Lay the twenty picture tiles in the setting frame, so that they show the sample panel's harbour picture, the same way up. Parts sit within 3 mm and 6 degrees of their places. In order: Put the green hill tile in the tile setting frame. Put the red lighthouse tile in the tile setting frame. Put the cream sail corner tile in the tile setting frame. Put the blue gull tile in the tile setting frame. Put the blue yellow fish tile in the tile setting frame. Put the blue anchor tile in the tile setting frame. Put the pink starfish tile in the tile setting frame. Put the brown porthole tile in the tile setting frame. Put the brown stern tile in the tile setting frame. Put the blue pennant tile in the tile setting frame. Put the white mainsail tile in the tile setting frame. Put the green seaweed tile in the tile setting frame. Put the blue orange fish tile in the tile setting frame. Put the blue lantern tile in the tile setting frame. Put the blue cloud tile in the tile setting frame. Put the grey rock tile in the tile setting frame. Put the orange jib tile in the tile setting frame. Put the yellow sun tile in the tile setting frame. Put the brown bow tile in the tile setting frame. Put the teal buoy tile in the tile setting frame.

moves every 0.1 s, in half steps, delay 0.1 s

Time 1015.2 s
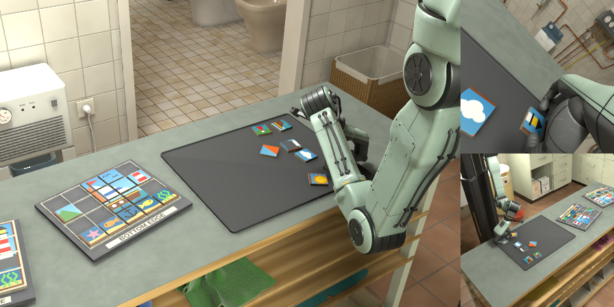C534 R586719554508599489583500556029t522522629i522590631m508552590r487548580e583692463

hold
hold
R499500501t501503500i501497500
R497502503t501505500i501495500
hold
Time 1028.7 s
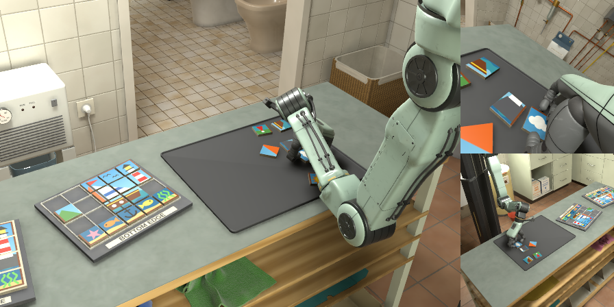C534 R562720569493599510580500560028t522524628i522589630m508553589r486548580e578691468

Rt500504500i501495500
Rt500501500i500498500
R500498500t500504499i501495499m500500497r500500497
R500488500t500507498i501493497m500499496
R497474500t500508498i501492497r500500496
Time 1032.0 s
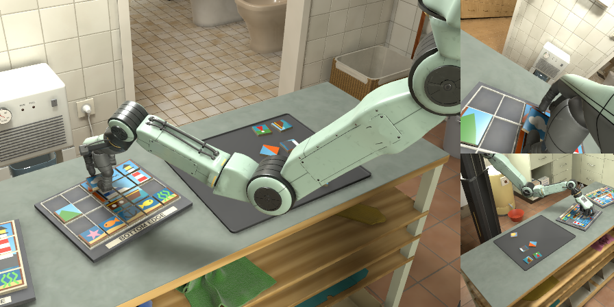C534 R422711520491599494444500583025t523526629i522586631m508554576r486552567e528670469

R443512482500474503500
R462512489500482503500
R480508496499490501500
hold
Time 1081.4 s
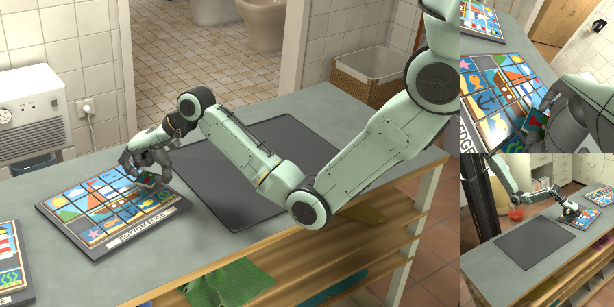C534 R454710522499600495405501531025t523526629i522586631m508554576r486551567e550682473

R459500459499464501500
R459498459499464501500
R458498457500464500500
R458500457500464500500
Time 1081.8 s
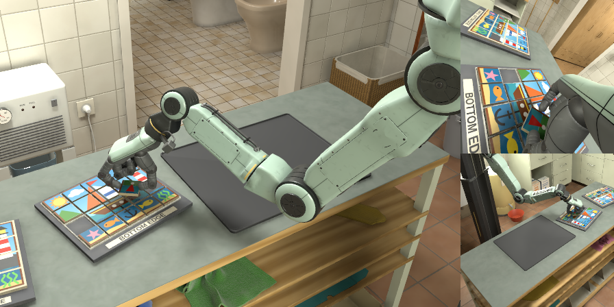C534 R444710512500600495400501503025t523526629i522586631m508554576r486551567e543678474

R458500457499464501500
R459498459499464501500
R459498459499464501500
R459500459500464500500
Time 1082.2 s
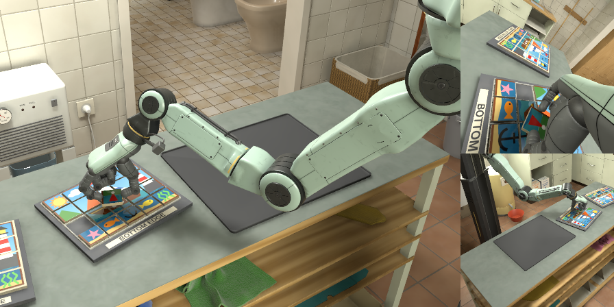C534 R435710503502600495403501475025t523526629i522586631m508554576r486551567e534673476

R459502459501464501500
R459504459500464503500
R463508463499466501500
R467510468500466500500
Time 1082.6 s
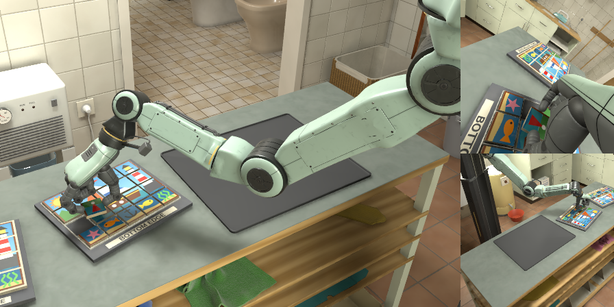C534 R426711494503600496414501449025t523526629i522586631m508554576r486551567e524664477

R477512475500470500500
R485512484499478501500
R493506493
R499500499500498500500
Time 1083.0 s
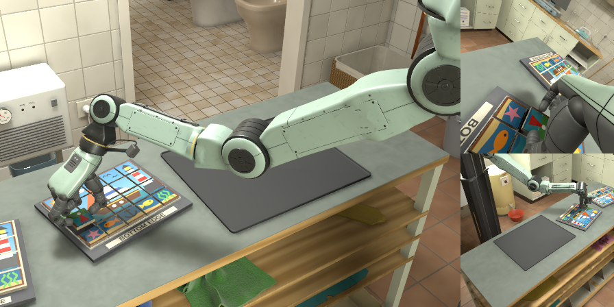C534 R420714488504600496428500431025t523526629i522586631m508554576r486551567e515653479

Rt499509497
hold
R500502500
R499510501
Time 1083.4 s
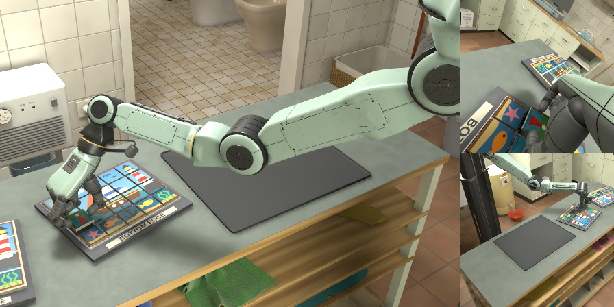C534 R420714488504600496428500430025t522526629i522586631m508554576r486551567e514653479

R500518503
R500516503500498500500
R500512500
hold
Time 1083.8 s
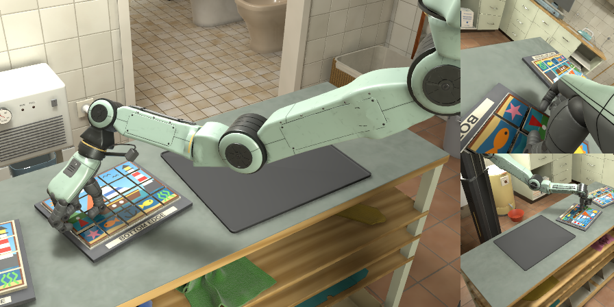C534 R420717488504600496429500430025t522526629i522586631m508554576r486551567e513652479

hold
R500500500
hold
Rt500507498i501493498
Rt500502499i500497499
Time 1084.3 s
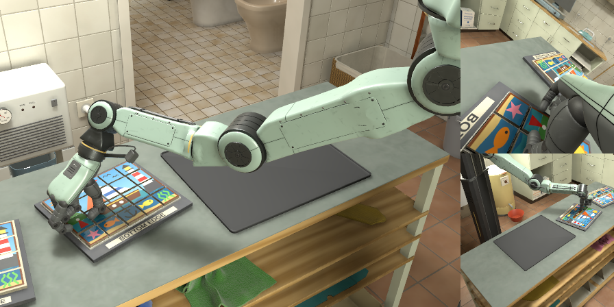C534 R420717488504600496429500430025t522526629i522586631m508554576r486551567e513651479

R500498500t500499500i500501500
hold
R500496500t500498500i500501500
R500488500t500497500i500503500m500499503r500499503
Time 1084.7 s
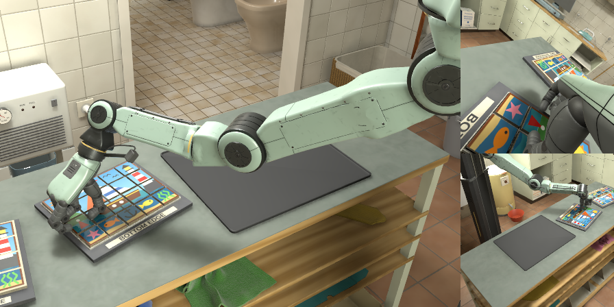C534 R420717488504600496429500430026t522525629i522587631m508554576r486551567e513651479

R500478500m500498508r500499506
R500460500m500498509r500499507
R500450500m500499509r500499507
R503466500m500500506r500499506
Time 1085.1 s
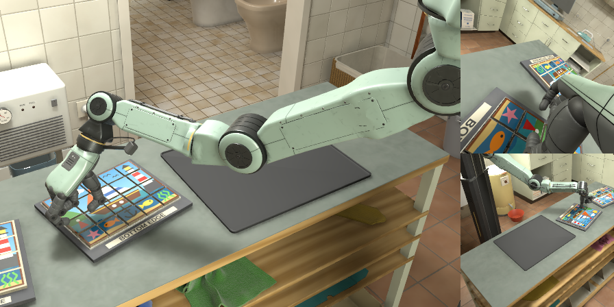C534 R420710488504600497429500430029t522522629i522590631m508552584r486550574e514652479

R503488500r500498505
R500500500m500501502r500499503
hold
R500500503t499498503i499502503
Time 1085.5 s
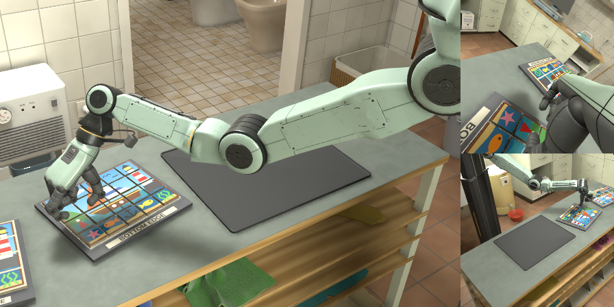C534 R420707488504600496429500430030t522522629i522590631m508552589r486548579e514652479

R502492514t498495509i498505508
R506482527t496492514i498505512
R511472547t498492515i498509515
R514462566t501491511i500507511
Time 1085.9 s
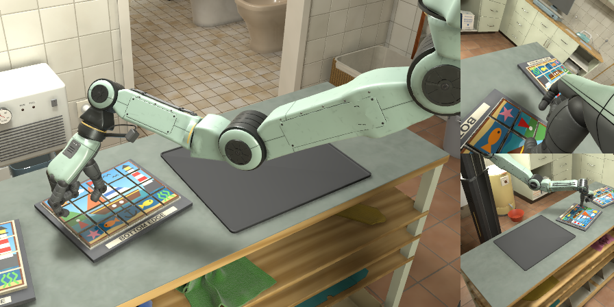C534 R421705492504600496429500430039t519516640i520596641m508553589r486548579e514651481

R517454580t502489506i500510506
R520452587t502491502i500509501
R519452583
R516458570t501496500i500504500
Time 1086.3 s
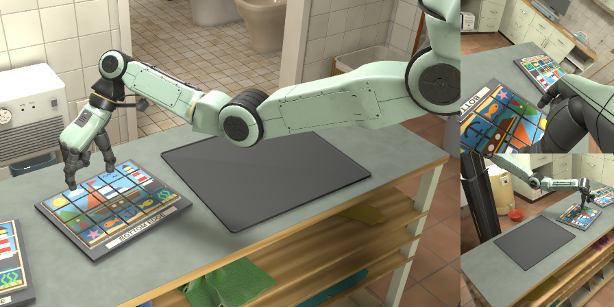C534 R425695510504600496429500430057t521504649i519608650m508553589r486548579e513644491

R511470553t499498500
R508480536
R505490517
hold
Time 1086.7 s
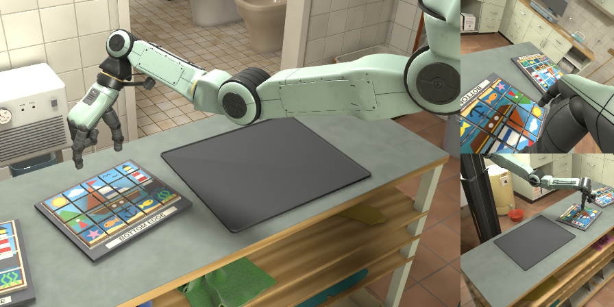C534 R427689521504600496429500430061t520502649i519611650m508553589r486548579e513635498

hold
R499500499
hold
hold
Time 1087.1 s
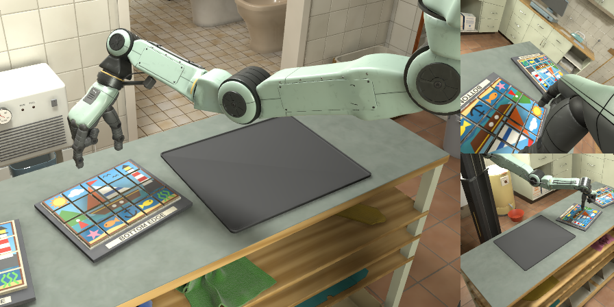C534 R427689521504600496429500430061t520502649i519611650m508553589r486548579e513635498

hold
hold
hold
hold
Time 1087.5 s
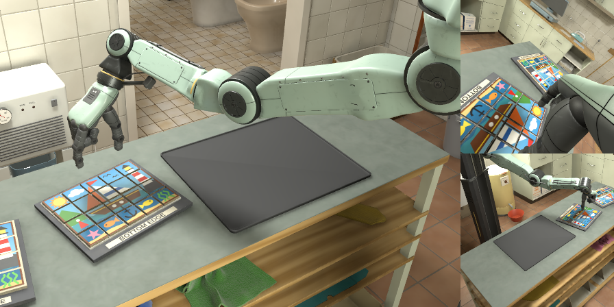C534 R427689521504600496429500430061t520502649i519611650m508553589r486548579e513635498

hold
hold
hold
hold
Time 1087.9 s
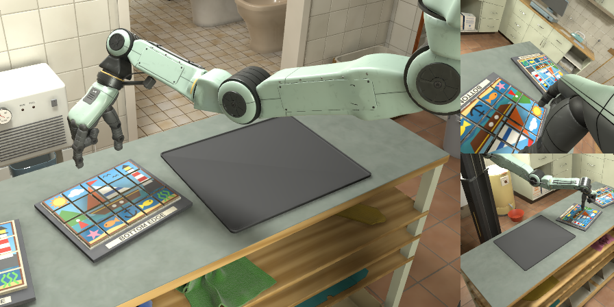C534 R427689521504600496429500430061t520502649i519611650m508553589r486548579e513635498

done
